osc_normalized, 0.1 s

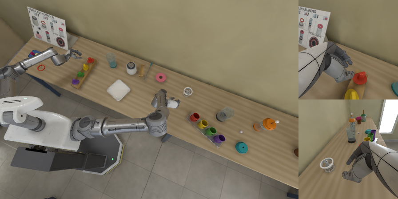R 466 -755 161, 62 -23 -75, -33 -94 1, 13, tips 15 30 134, 16 72 136, 7 47 79, -11 44 71. L 762 149 154, 31 -56 -77, -88 -48 0, 19, tips 16 -33 134, 25 -68 135, 6 -69 135, -11 -43 71. Base. Camera -32 -574 1365, 36 3 -93, 14 -99 2

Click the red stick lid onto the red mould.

[0.071, 0.127, 0.004, -0.004, -0.001, 0.054, 0.75, 0.000, 0.000, 0.000, 0.000, 0.000, 0.000, 0.000, 0.000, 0.000, 0.000, 0.000, 0.000, 0.002, -0.017, -0.009, -0.001, 0.005, -0.004, 0.63, 0.000, 0.000, 0.000, 0.000, 0.000, 0.000, 0.000, 0.000, 0.000, 0.000, 0.000, 0.000, 0.000, 0.000, 0.000]
